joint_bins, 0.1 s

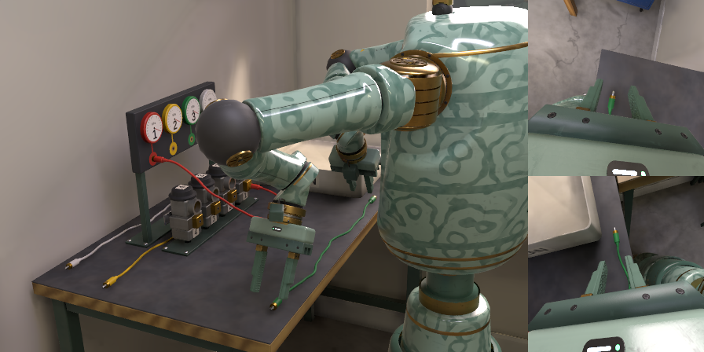R joints 83 16 -113 127 -150 132 158, 248 -150 67, 0 -52 -86, -100 1 0, 33. L joints 98 58 -138 141 -164 111 145, 252 351 51, 3 49 -87, 100 -3 2, 46. Torso joints 394. Camera -202 1231 628, 43 -83 -34, -89 -45 -4

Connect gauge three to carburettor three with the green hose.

128 134 126 132 126 127 129 75 124 116 137 129 133 135 135 107 128
